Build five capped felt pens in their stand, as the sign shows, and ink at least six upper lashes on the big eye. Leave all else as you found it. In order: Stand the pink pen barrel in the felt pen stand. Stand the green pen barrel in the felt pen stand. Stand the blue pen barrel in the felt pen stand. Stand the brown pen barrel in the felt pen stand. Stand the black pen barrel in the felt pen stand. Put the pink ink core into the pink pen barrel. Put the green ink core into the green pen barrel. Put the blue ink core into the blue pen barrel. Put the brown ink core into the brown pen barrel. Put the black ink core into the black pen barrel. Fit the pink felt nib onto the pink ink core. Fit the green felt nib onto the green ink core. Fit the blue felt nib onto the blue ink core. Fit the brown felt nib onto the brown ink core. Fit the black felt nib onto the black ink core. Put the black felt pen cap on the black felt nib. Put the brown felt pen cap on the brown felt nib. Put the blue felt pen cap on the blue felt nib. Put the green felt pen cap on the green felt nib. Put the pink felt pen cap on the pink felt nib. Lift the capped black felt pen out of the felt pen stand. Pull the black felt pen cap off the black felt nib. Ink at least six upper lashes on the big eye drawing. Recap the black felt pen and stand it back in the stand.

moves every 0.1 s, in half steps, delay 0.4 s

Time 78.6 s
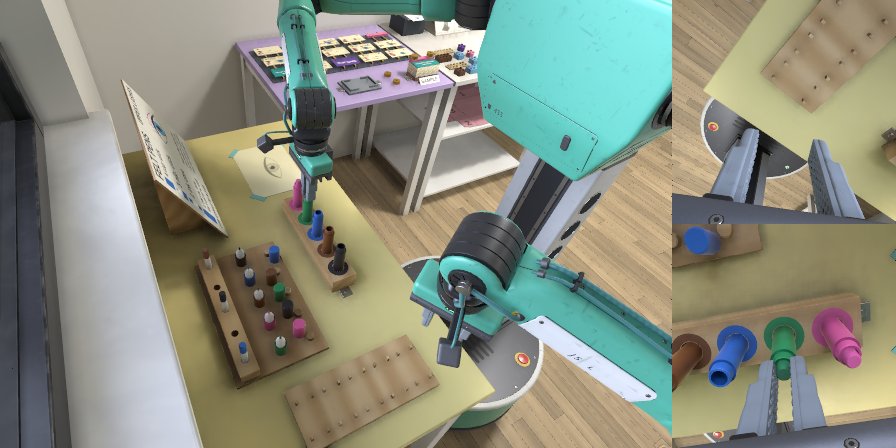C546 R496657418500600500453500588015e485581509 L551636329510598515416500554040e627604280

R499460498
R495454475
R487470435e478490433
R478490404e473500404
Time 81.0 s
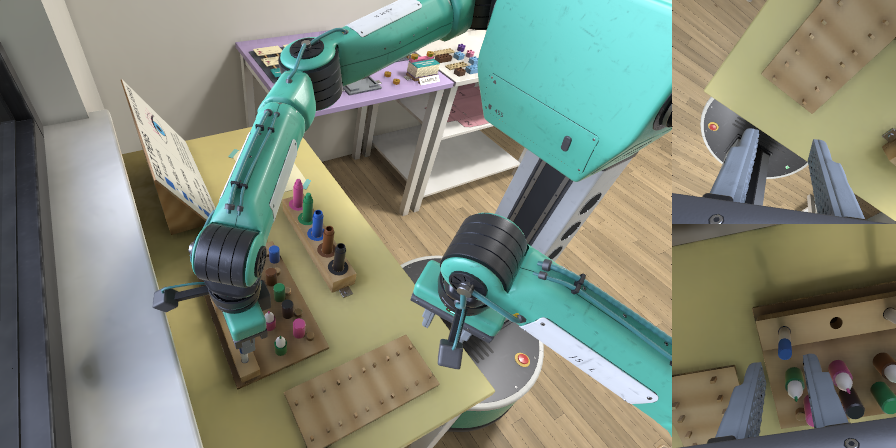C546 R475658332500600500453500589030e497586422 L551636328509598515416500554040e627604280

hold
R500496506
hold
R501498504
hold
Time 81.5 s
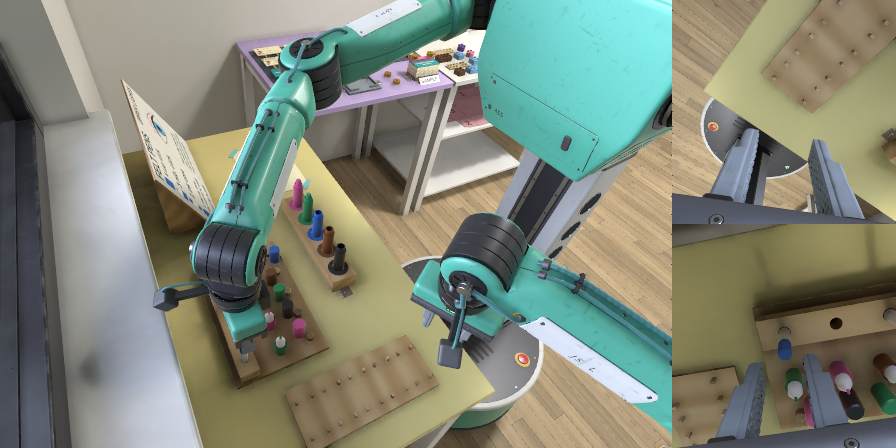C546 R475658332500600500453500588030e496586422 L551636328509598515416500554040e627604280

R501500502
R498510501
R496522499
R496526499
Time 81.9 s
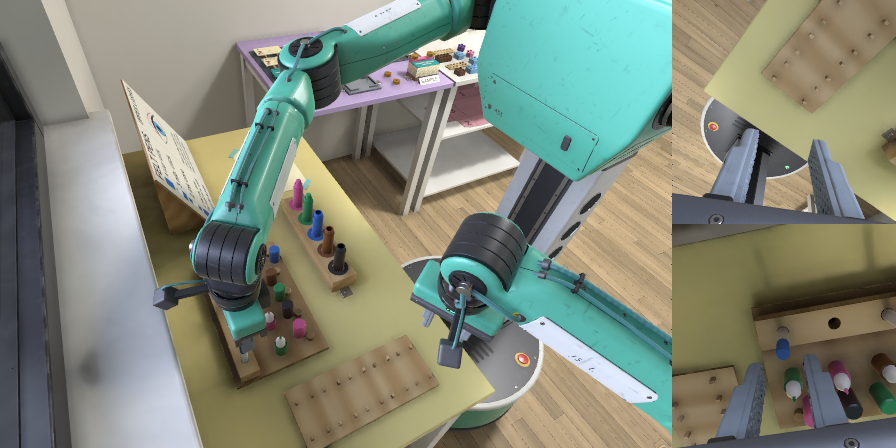C546 R475658332500600500453500588030e496586422 L551636328509598515416500554040e627604280

R498522501
R501514504
R501504504
hold
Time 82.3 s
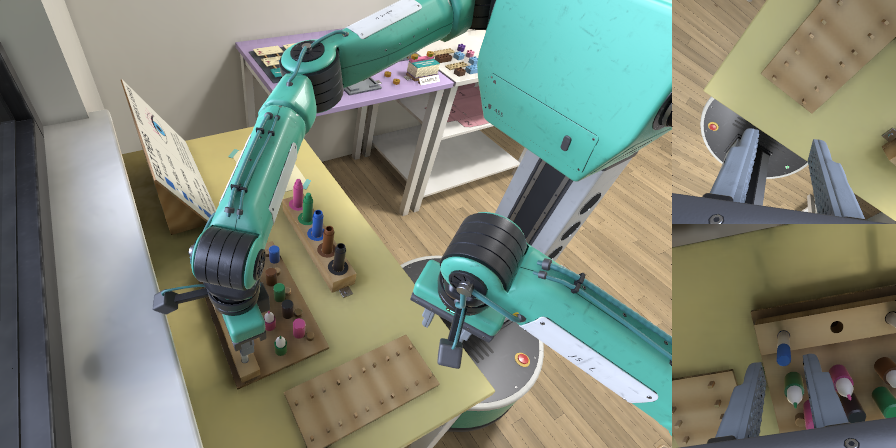C546 R474660332500600500453500588030e497587421 L551636328509598515416500554040e627604280

hold
R501498504500500500480
hold
hold
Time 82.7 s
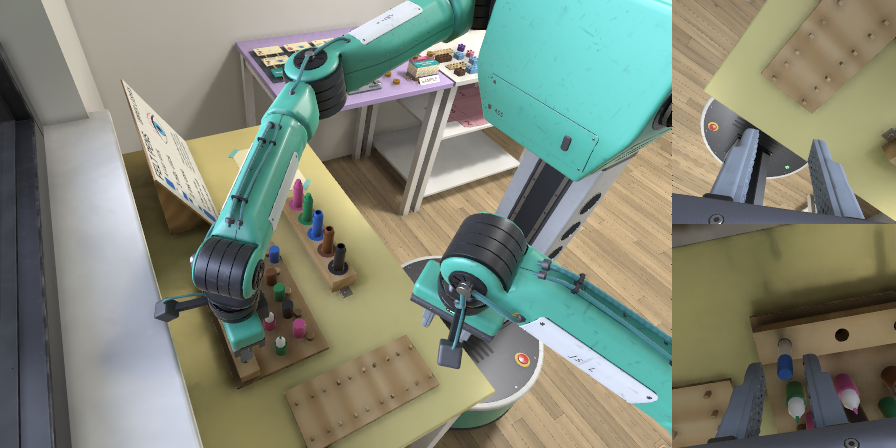C546 R474664331500600500453500588030e499589420 L551636328509598515416500554040e627604280

R501498502500500500497
hold
hold
R501494504
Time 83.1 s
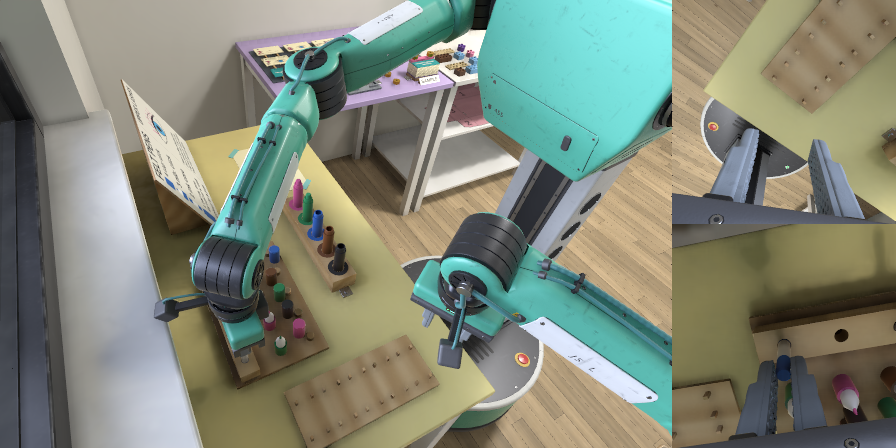C546 R474664331500600500453500588011e499589420 L551636328509598515416500554040e627604280

R501472504e496482499
R502446508
R509426524
R518422545
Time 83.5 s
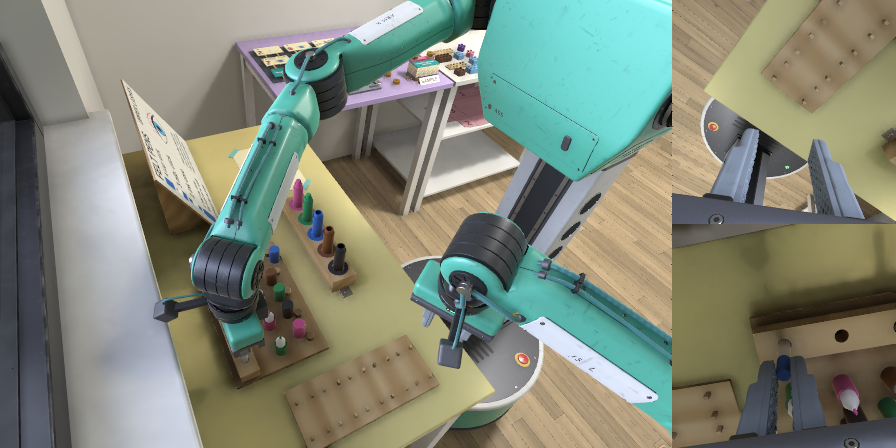C546 R474664331500600500453500588011e499589420 L551636328509598515416500554040e627604280

R525442572
R534464594e451482596
R537480604e458488598
R537480604e466492598
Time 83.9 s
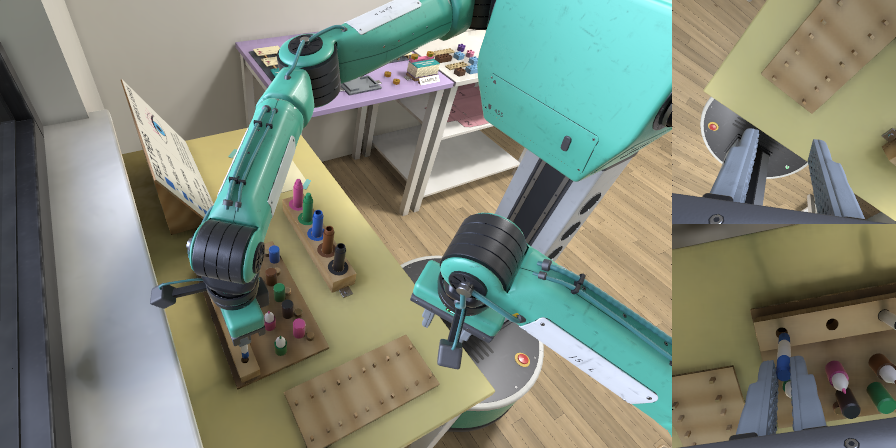C546 R475654333500600500453500588011e495584424 L551636328509598515416500554040e627604280

R539482603499500498500e473494598
R539482603
R540482605
R540482605
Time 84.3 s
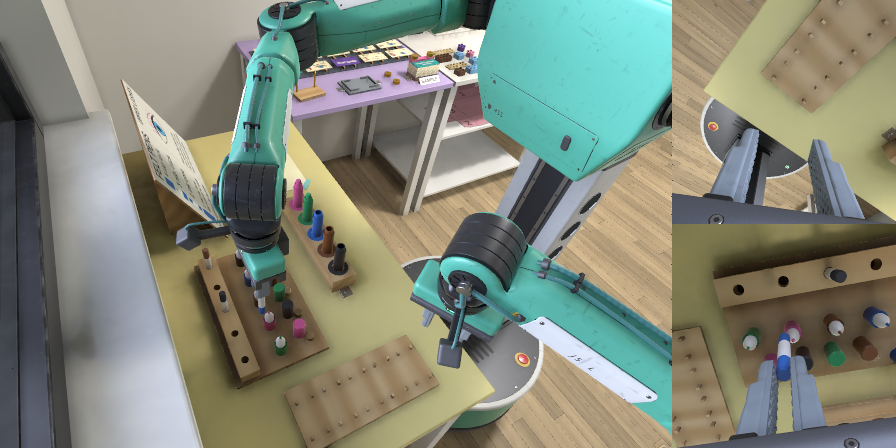C546 R481645351499600500453500588011e484579444 L551636328509598515416500554040e627604280

R539482603
R537482602e500488590
R537482602e503482589
R537482595
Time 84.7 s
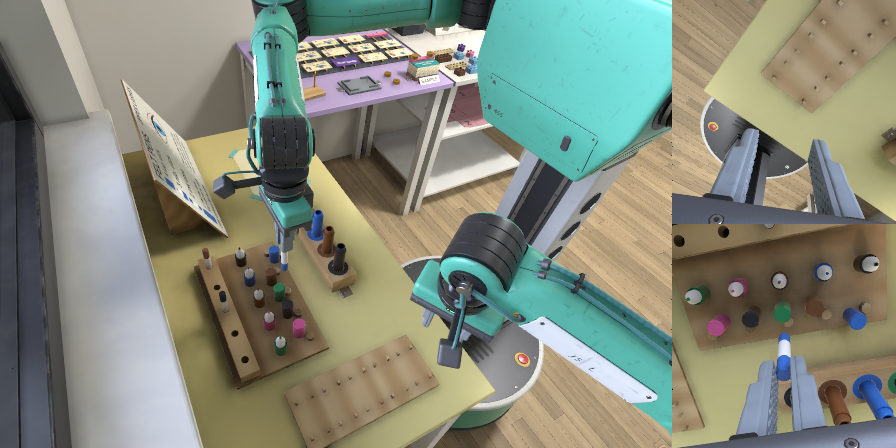C546 R489641373499600499453500588011e479577466 L551636328509598515416500554040e627604280

R532486578
R523490556
R513496530
R505498509
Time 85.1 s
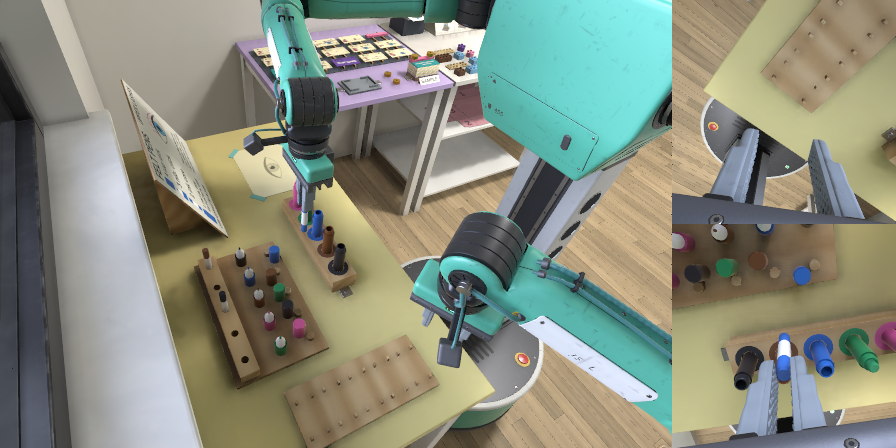C546 R497637394499600499453500588011e479575486 L551636329509598515416500554040e627604280

hold
hold
hold
hold
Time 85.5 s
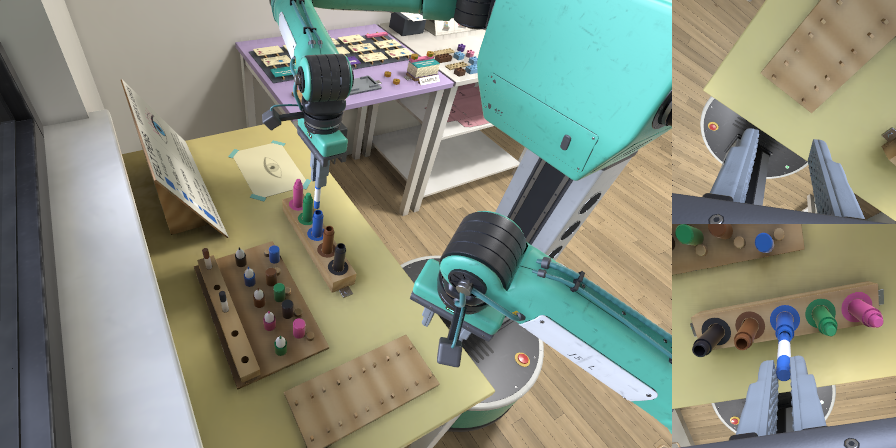C546 R501635407500600499453500588011e481574498 L551636329509598515416500554040e627604280

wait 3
R504514501
R509528502
R507534502
R504536501
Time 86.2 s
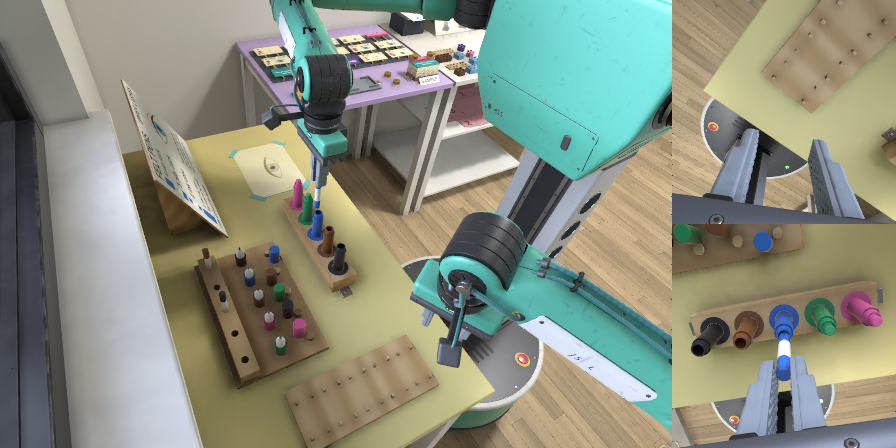C546 R501635407500600500453500588011e481574498 L551636329509598515416500554040e627604280

R502548501
R502560501
R502562501
R501552502e502518493
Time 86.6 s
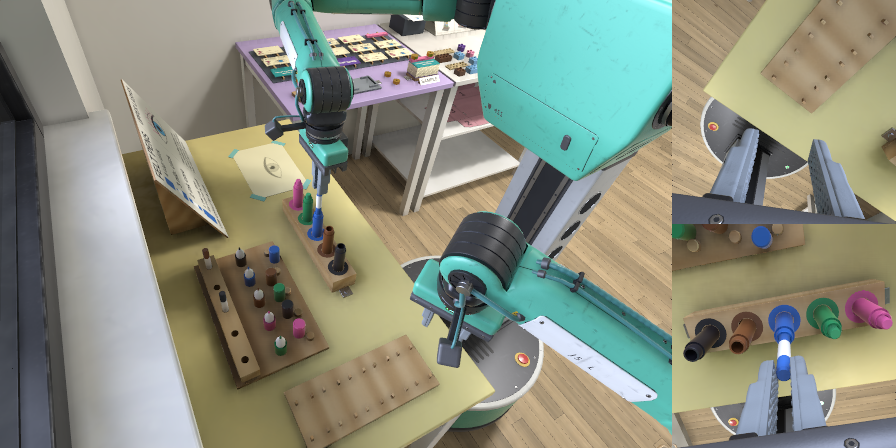C546 R502642407500600500453500588011e481576497 L551636329509598515416500554040e627604280

R500528500
hold
hold
R502498501
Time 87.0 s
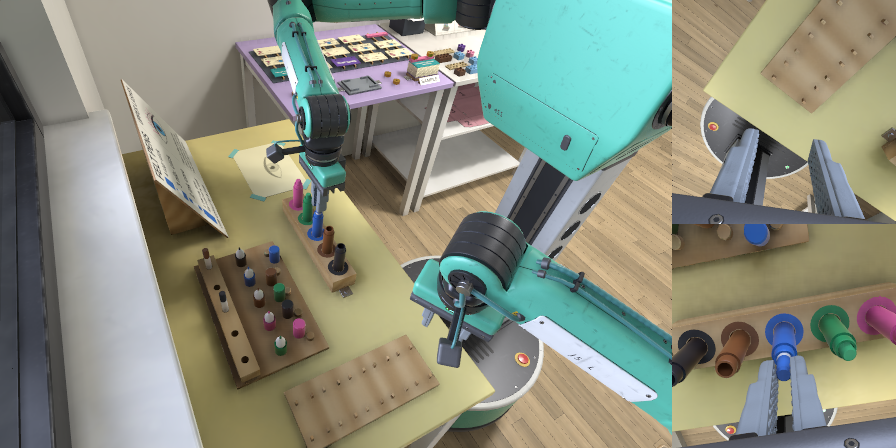C546 R502654407500600500453500588011e482582496 L551636329510598515416500554040e627604280

R502498501500500500519
hold
hold
hold
R500494500
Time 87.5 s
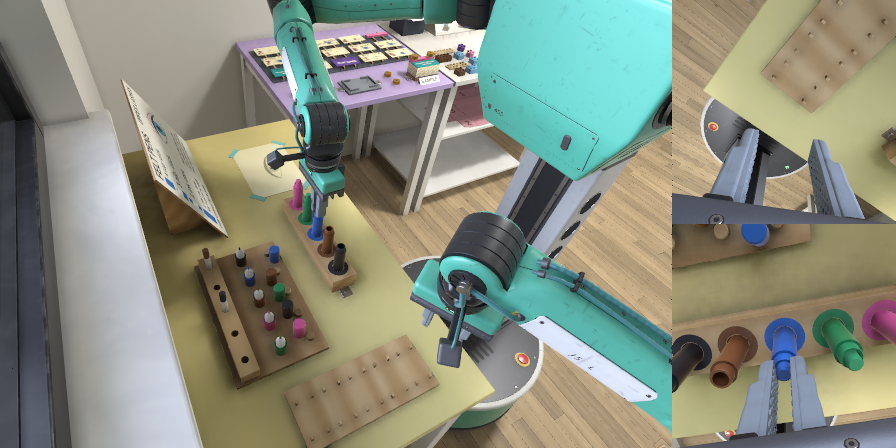C546 R502657407500600500453500588011e482583496 L551636329510598515416500554040e627604280

R500474500
R493456498
R464462484
R435482469
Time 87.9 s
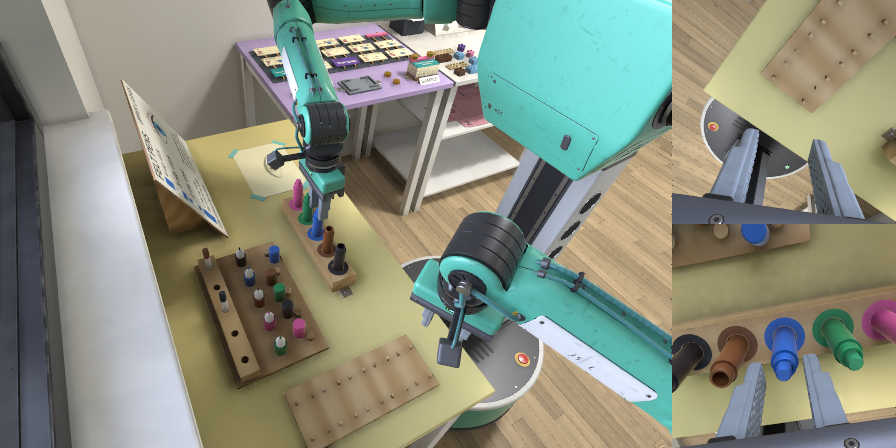C546 R502657407500600500453500588030e482583496 L551636329510598515416500554040e627604280

R417500460
R411512460e494500464
R410516458e493500456
R410514458
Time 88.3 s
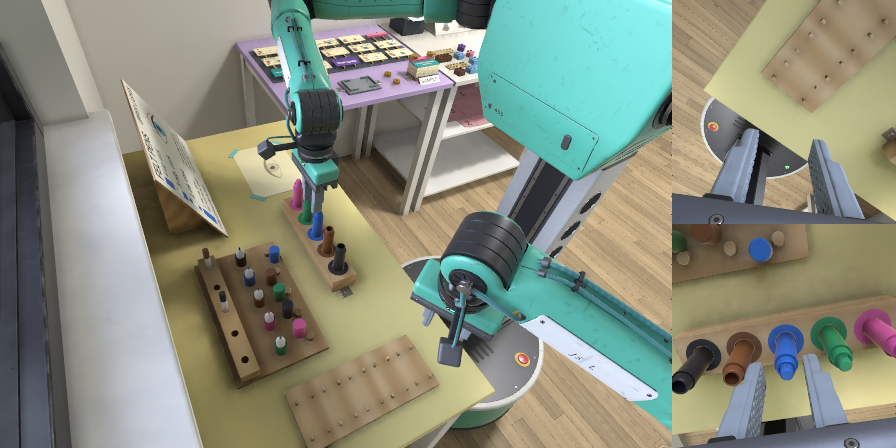C546 R497650404500600500453500588030e482580496 L551636329509598515416500554040e627604280

R410516458
R411516460
R411516460
R417514460e501506435
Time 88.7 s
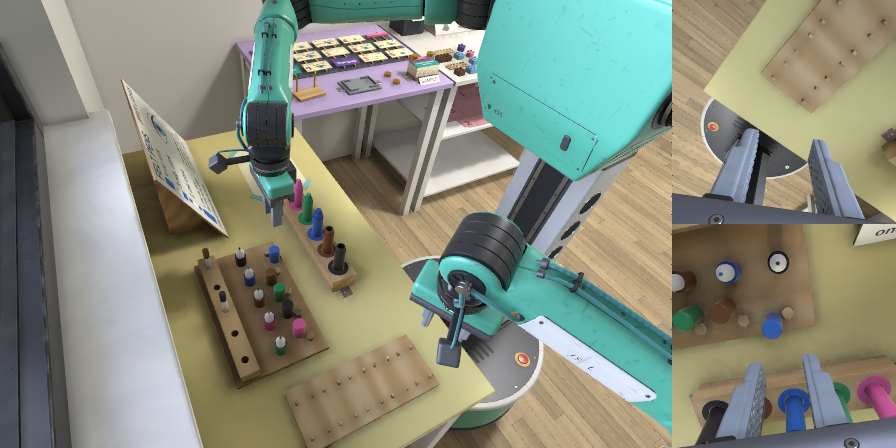C546 R477652395501600500453500588030e480580488 L551636329510598515416500554040e627604280

R434512467
R451508477
R479504492
R494500500
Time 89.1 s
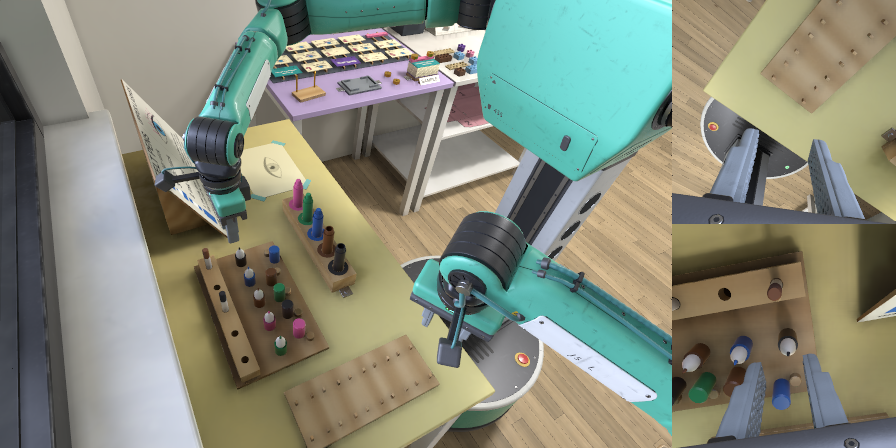C546 R457656386501600500453500588030e480582477 L551636328509598515416500554040e627604280

hold
hold
R497510497
R494522495
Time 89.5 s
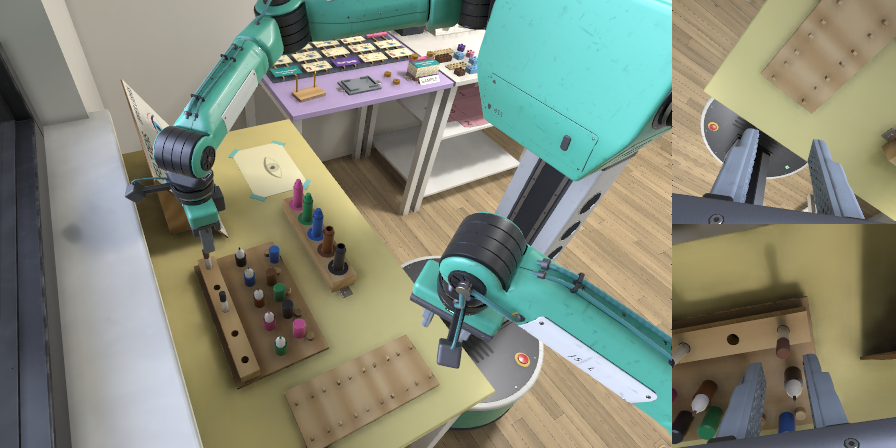C546 R449658382501600500453500588030e480583468 L551636328510598515416500554040e627604280

R497526497
R498522501
R501514502
hold
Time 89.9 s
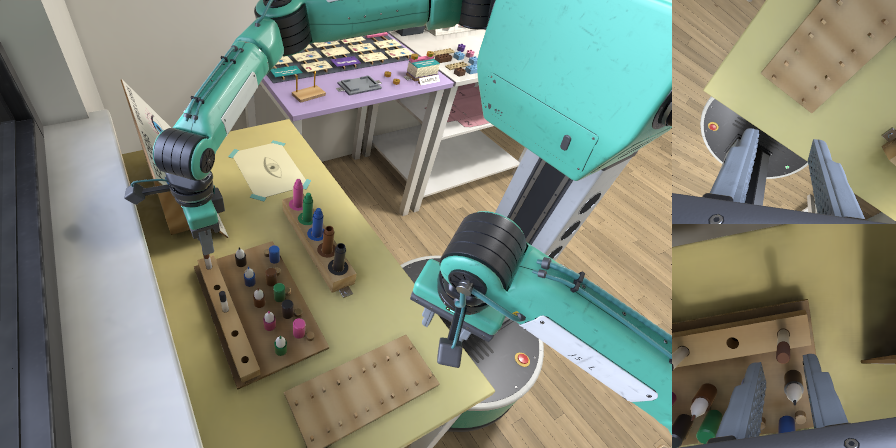C546 R448659381500600500453500588030e480584467 L551636329509598515416500554040e627604280

hold
R502498501500500500480
hold
hold
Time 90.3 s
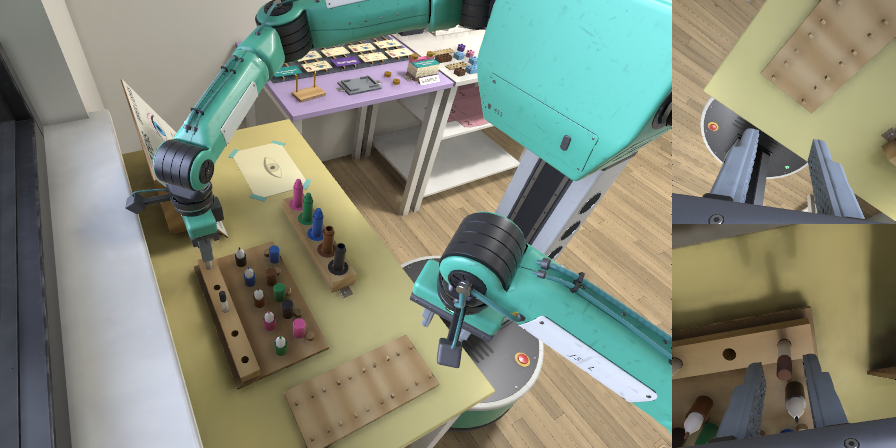C546 R447664381500600500453500588030e481586466 L551636328509598515416500554040e627604280

R502498501500500500497
hold
hold
R501494502
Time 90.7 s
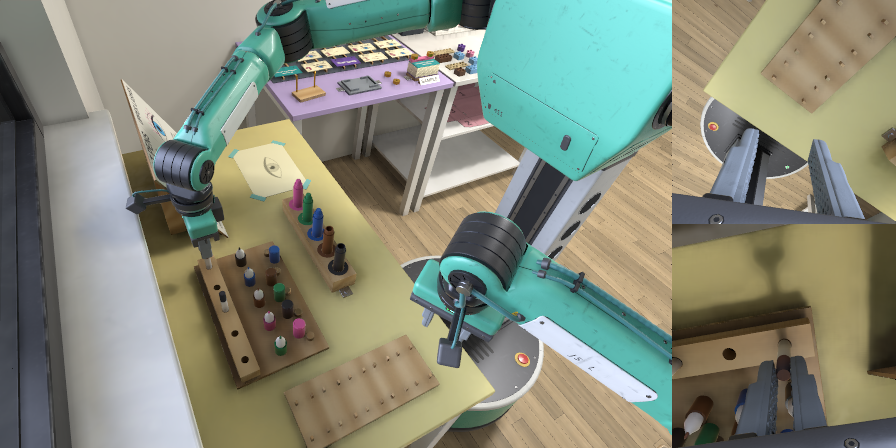C546 R447664381500600500453500588011e481586466 L551636328509598515416500554040e627604280

R501476502
R502452501
R516430506e491464513
R536422510
R563436517
R585458521500500500500
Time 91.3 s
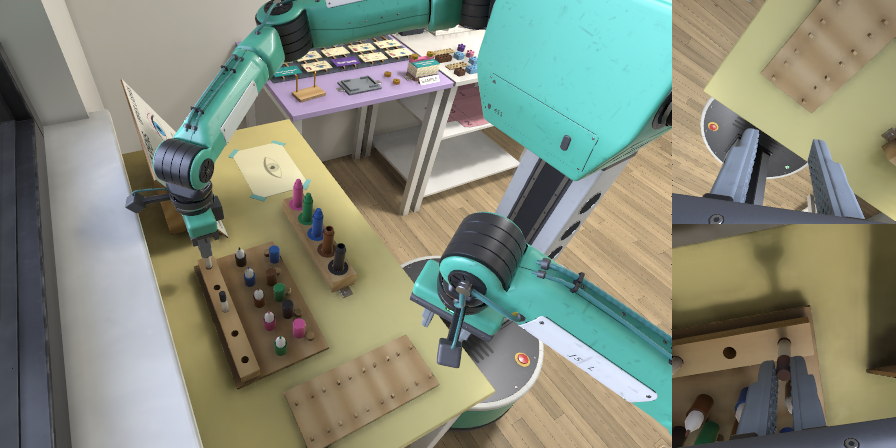C546 R447662381500600500453500588011e481586466 L551636328510598515416500554040e627604280

R595472524
R597476523e499490532
R597478523e499488525
R599478523e500492521
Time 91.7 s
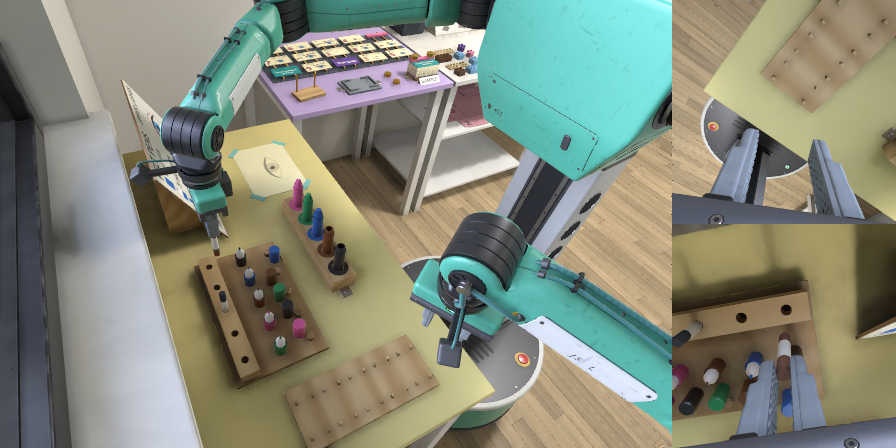C546 R455648383500600500453500588011e479578472 L551636328509598515416500554040e627604280

R599480523e500496515
R597480525
R595478524
R592478523
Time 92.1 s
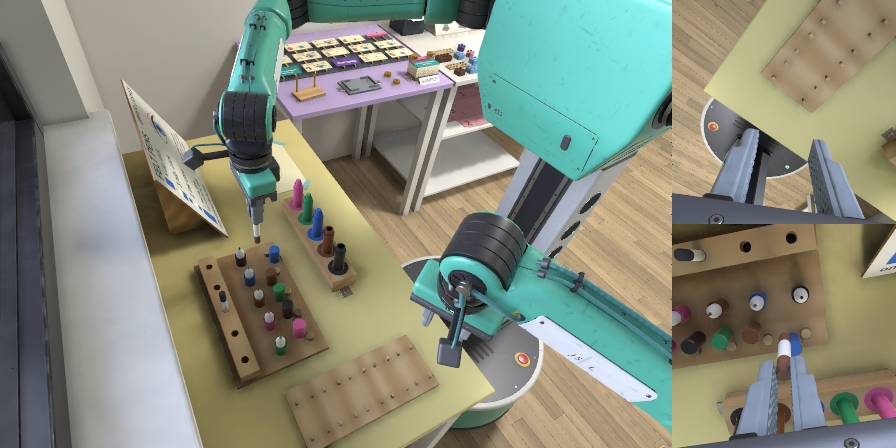C546 R475642387499600500453500588011e479576480 L551636328510598515416500554040e627604280

R574484518
R552490512
R527494507
hold
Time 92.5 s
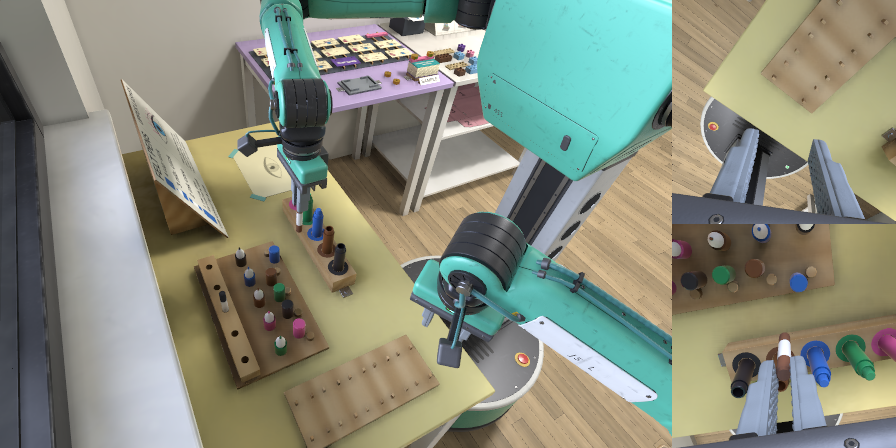C546 R496638392499600500453500588011e479575484 L551636329510598515416500554040e627604280

R502498501
hold
R502500501
R507512502
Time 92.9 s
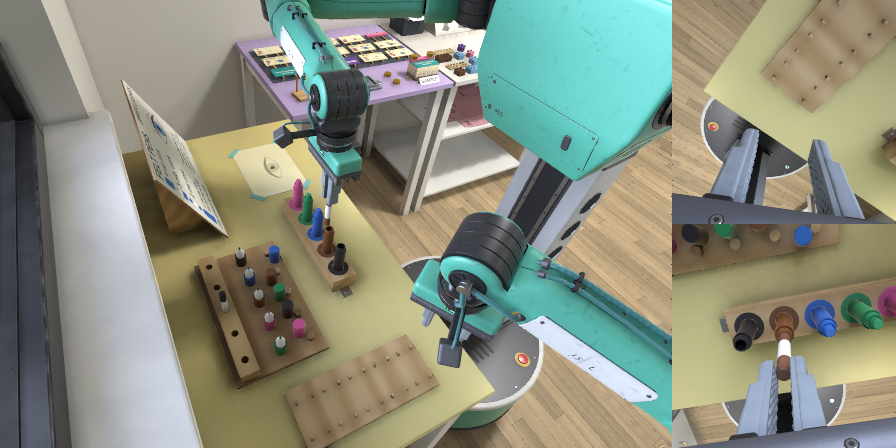C546 R507636395500600500453500588011e479575484 L551636328509598515416500554040e627604280

R509526503
R507532502e501514498
R504536501e501514498
R502550501e503522497
R501562502e505530496
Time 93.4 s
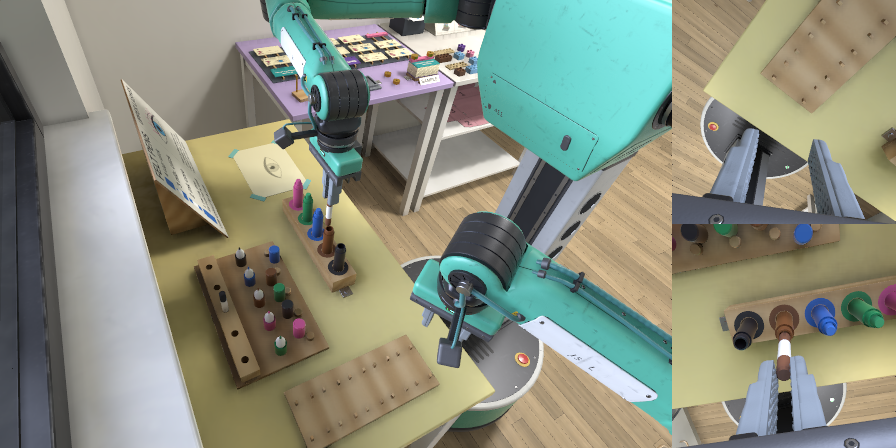C546 R508637395500600500453500588011e479576484 L551636328509598515416500554040e627604280

R501560502e505530496
R502550501e505528496
R501528502e503516497
hold
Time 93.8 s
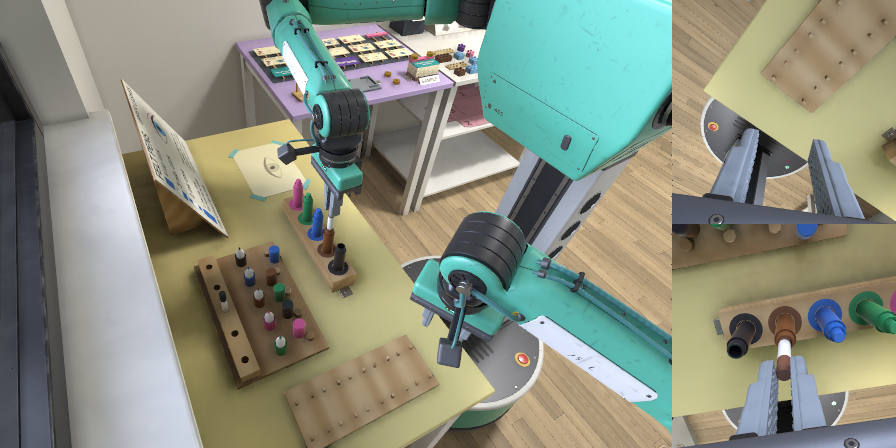C546 R509646395500600500453500588011e480580483 L551636328509598515416500554040e627604280

hold
hold
R502498501500500500519
hold
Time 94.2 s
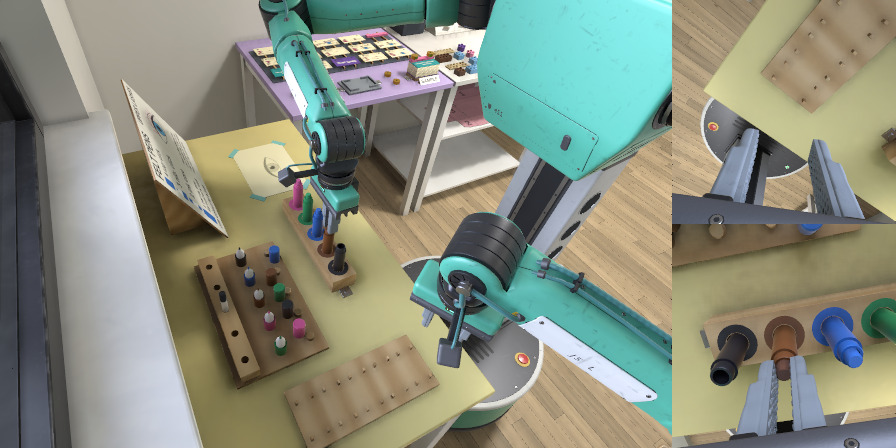C546 R509657395500600500453500588011e481585482 L551636328510598515416500554040e627604280

hold
hold
R500484500
R498462501
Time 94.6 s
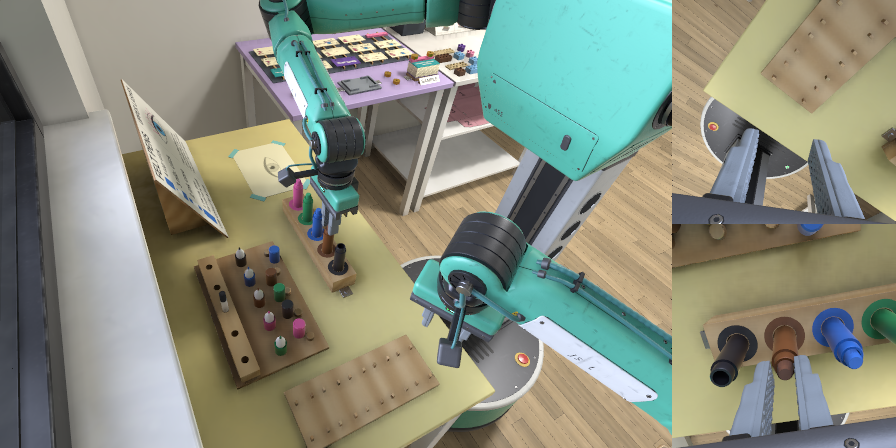C546 R509657395500600500453500588027e481585482 L551636328509598515416500554040e627604280

R481458487
R453472462
R431492443
R422506435e499496446
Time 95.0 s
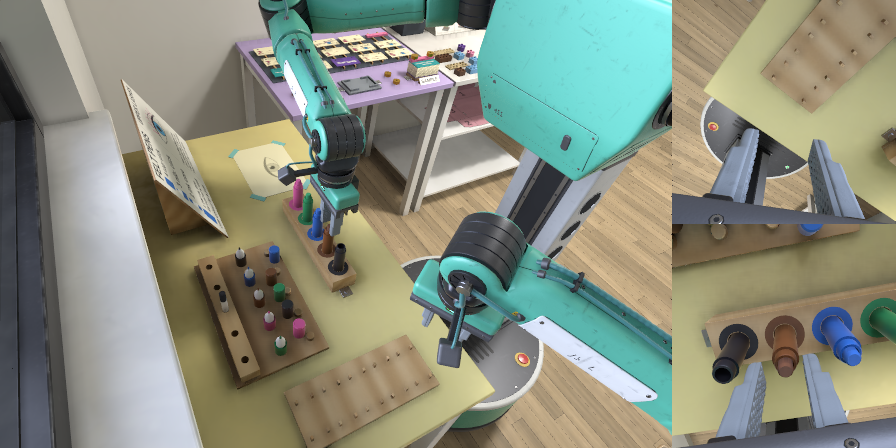C546 R509654395500600500453500588030e480584482 L551636328510598515416500554040e627604280

R422516434e500498444
R422516435
R420516436
R420516436
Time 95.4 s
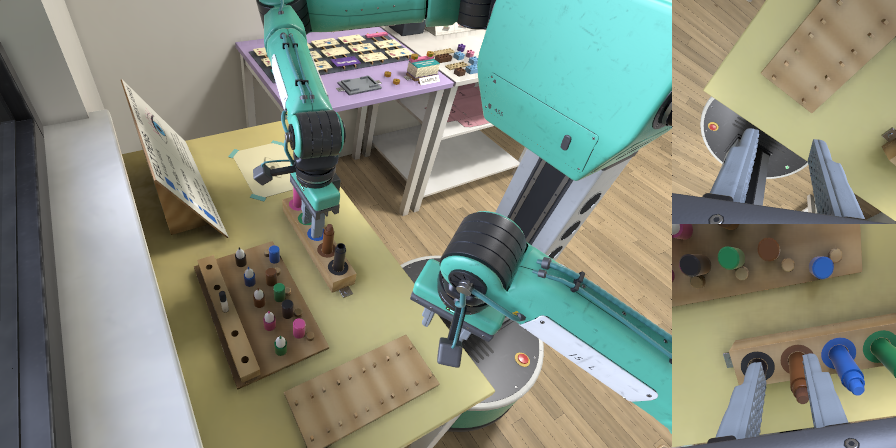C546 R497650386500600500453500588030e480582478 L551636328509598515416500554040e627604280

R420516436
R420516436e516506422
R432514445
R450510459499500502500
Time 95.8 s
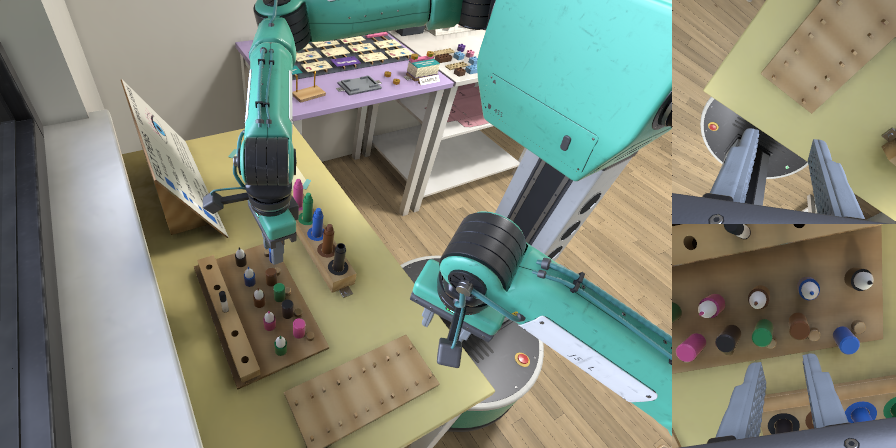C546 R480654372501600501453500588030e480582466 L551636328509598515416500554040e627604280

R470506476
R487502491
hold
hold
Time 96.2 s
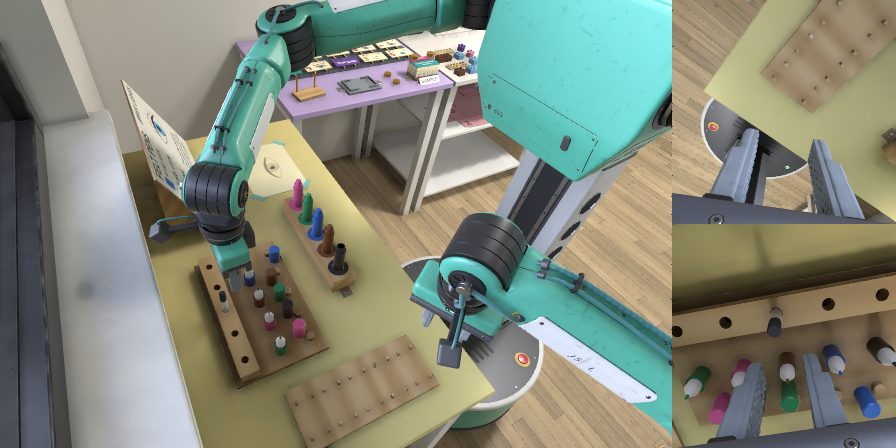C546 R464657359501600500453500588030e483584450 L551636328509598515416500554040e627604280

hold
R499512502
R496524501
R498528501
R501522502
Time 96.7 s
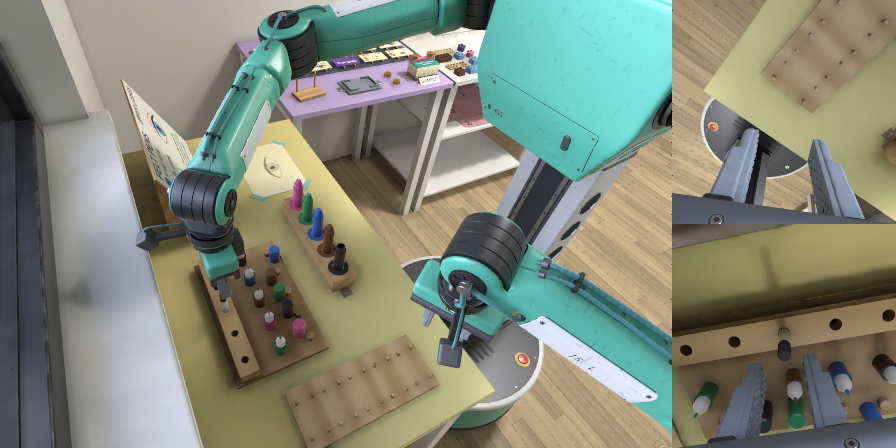C546 R461658356500600500453500588030e485585446 L551636328509598515416500554040e627604280

R501514504
hold
hold
R502498501500500500480
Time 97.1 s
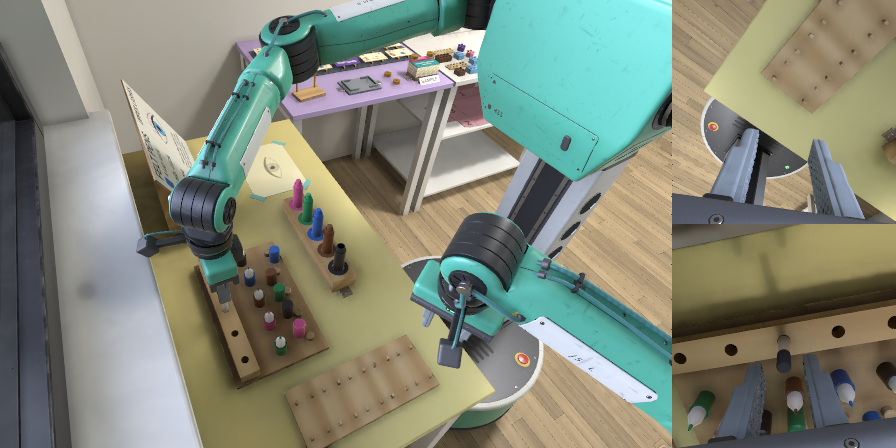C546 R461662356500600500453500588030e486587445 L551636328509598515416500554040e627604280

hold
hold
R501498502500500500497
hold
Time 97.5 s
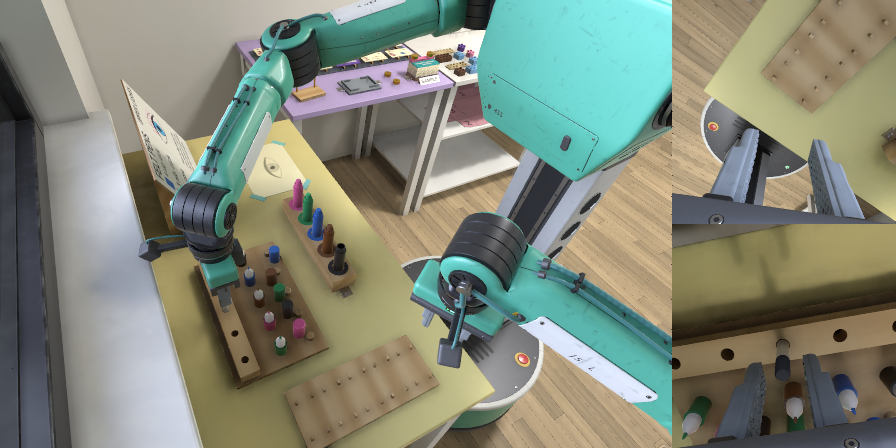C546 R461664357500600500453500588030e486588445 L551636328509598515416500554040e627604280

hold
R502494501
R502470501
R506444505e492470507
R523424514e484460524
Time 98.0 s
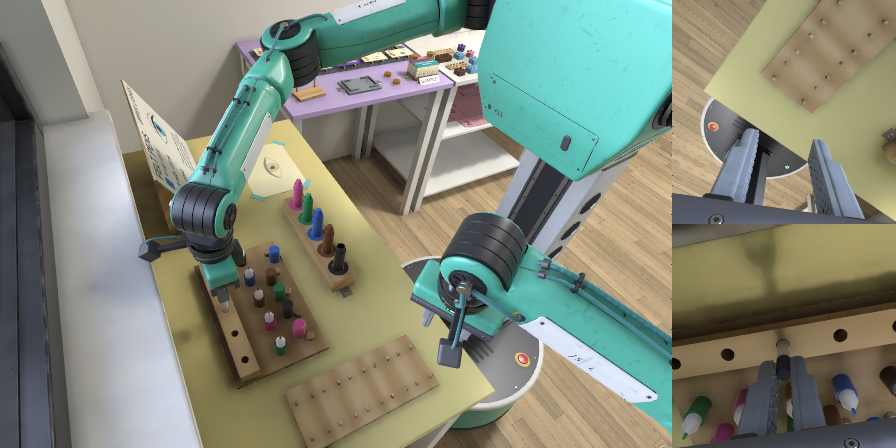C546 R461664356500600500453500589011e486588444 L551636328509598515416500554040e627604280

R545420526e481460541
R572438539
R589460547
R596472551
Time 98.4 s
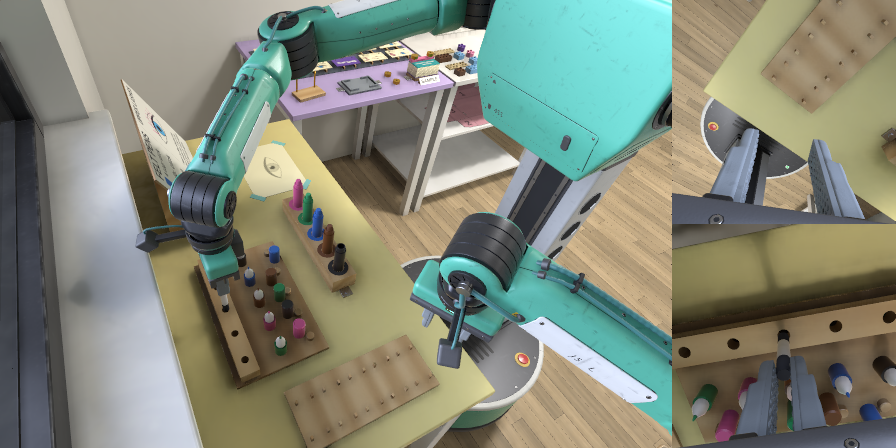C546 R462656357500600500453500588011e485585445 L551636328509598515416500554040e627604280

R599474552e491494548
R601474553e493490540
R601474551e495492533
R600476549e496494528
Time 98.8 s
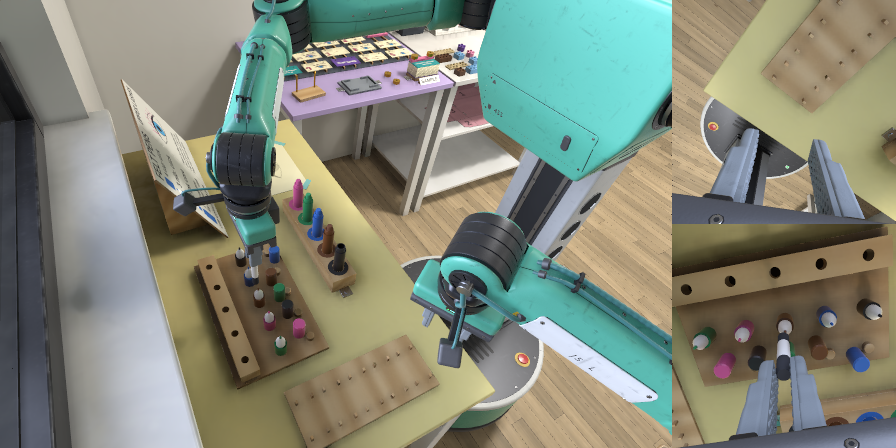C546 R478645365500600500453500588011e481579456 L551636328509598515416500554040e627604280

R596476549e497494520
R577480542
R557486529
R532492516
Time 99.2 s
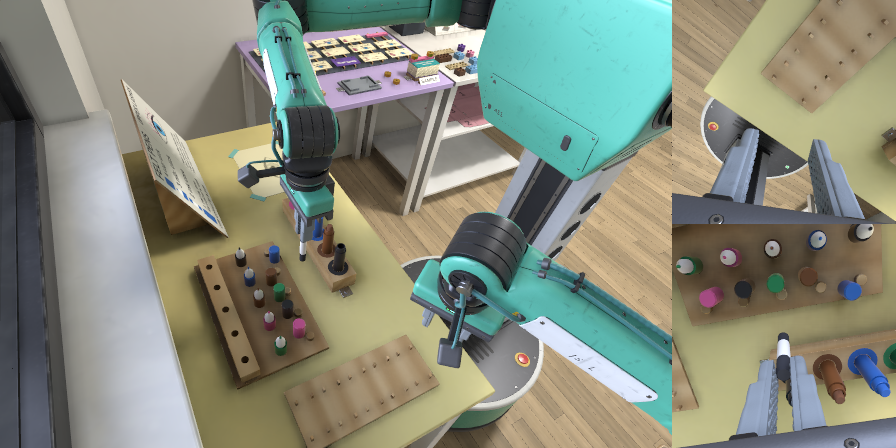C546 R499639376499600500453500588011e479577466 L551636328509598515416500554040e627604280

hold
hold
R501500502
hold
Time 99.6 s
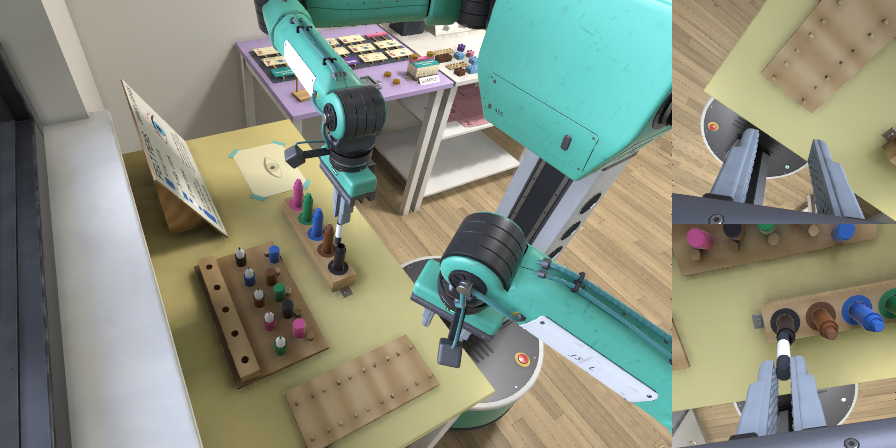C546 R514636383499600500453500588011e479575469 L551636328509598515416500554040e627604280

hold
R506512505
R509526508
R506534507
R503536503
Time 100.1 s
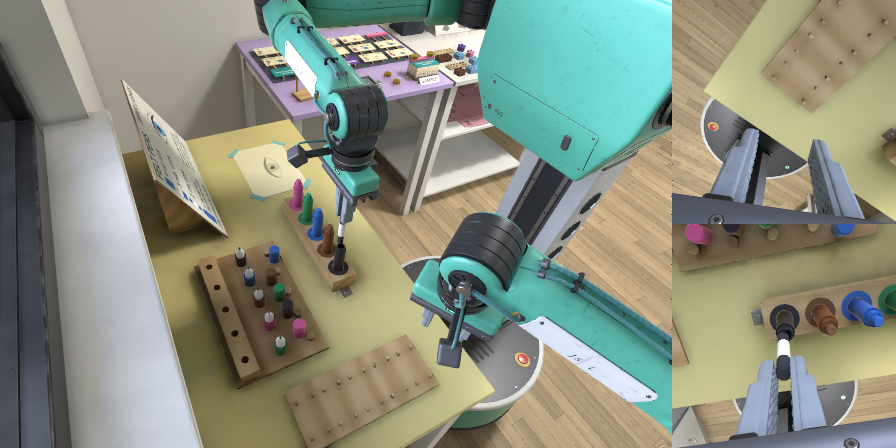C546 R514636383500600500453500588011e479576469 L551636328509598515416500554040e627604280

R502550501
R501562502
R501562502e506528498
R501552502e504520499
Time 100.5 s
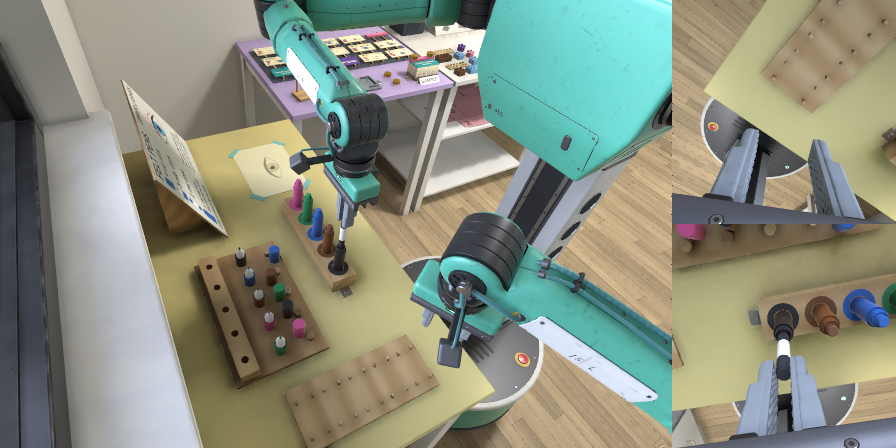C546 R515640384500600500453500588011e479578470 L551636328509598515416500554040e627604280

R501528502498500501500
R502508501
R502498501
hold
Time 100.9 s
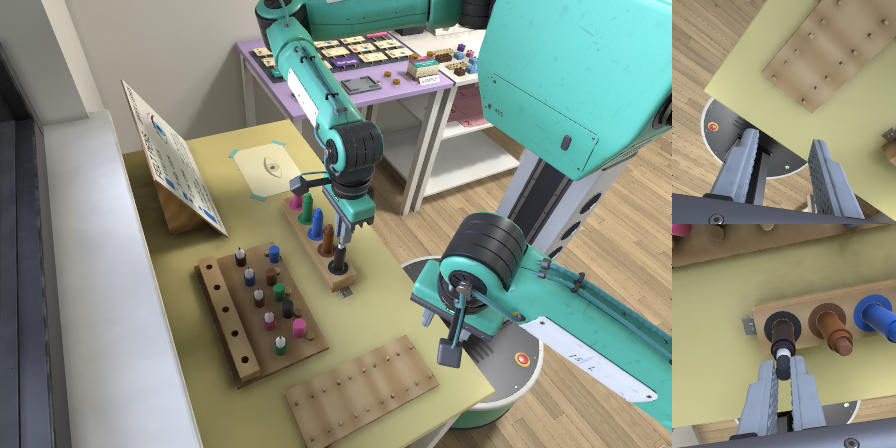C546 R515653384500600501453500588011e480585470 L551636328509598515416500554040e627604280

R501498502500500500519
hold
hold
hold
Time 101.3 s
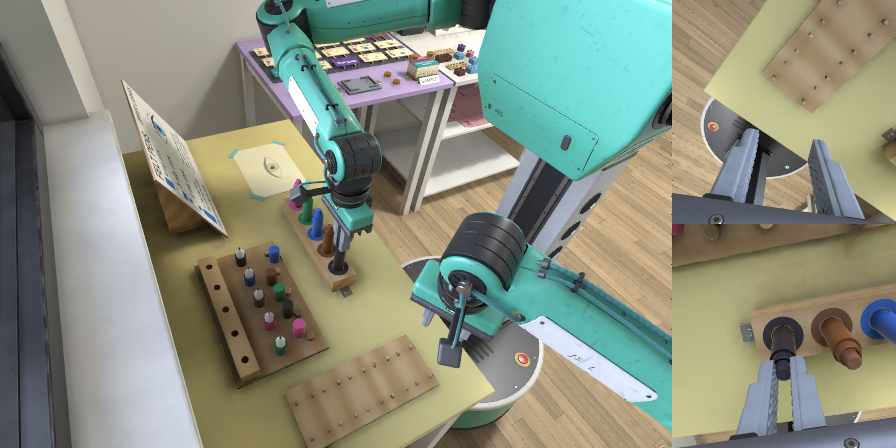C546 R515657384500600500453500588011e481586470 L551636328509598515416500554040e627604280

R502494501
R501476502
R494460495
R474468474500500500503
